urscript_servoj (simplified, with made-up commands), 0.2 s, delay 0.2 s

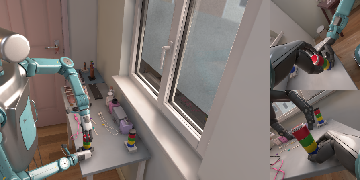R joints 4 1 -39 73 -48 1 124, 403 99 14, 17 91 -37, 98 -18 0, 24, tips 14 20 124, 14 73 125, 6 45 63. L joints 80 44 -110 110 65 -29 4, 401 101 101, 0 0 -100, -35 94 0, 51, tips 15 -14 124, 24 -80 125, 6 -79 125. Torso joints 351. Base. Camera 376 -864 980, 25 84 -49, 97 -23 11
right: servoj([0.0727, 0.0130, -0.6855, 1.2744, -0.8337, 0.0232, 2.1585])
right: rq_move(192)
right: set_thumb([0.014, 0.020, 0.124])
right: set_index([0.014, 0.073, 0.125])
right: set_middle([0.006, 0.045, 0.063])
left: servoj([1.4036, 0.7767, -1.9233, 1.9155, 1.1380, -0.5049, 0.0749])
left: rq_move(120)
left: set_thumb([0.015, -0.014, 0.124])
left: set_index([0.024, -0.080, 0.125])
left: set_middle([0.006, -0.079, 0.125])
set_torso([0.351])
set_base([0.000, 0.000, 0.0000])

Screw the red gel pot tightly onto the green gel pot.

right: servoj([0.0722, 0.0116, -0.6828, 1.2726, -0.8350, 0.0254, 2.1568])
right: rq_move(231)
right: set_thumb([0.015, 0.047, 0.116])
right: set_index([0.019, 0.047, 0.117])
left: servoj([1.0645, 0.7728, -1.6018, 2.0999, 0.4165, -1.0242, 1.0394])
left: rq_move(118)
left: set_thumb([0.016, -0.013, 0.124])
set_base([0.000, 0.000, -0.0001])
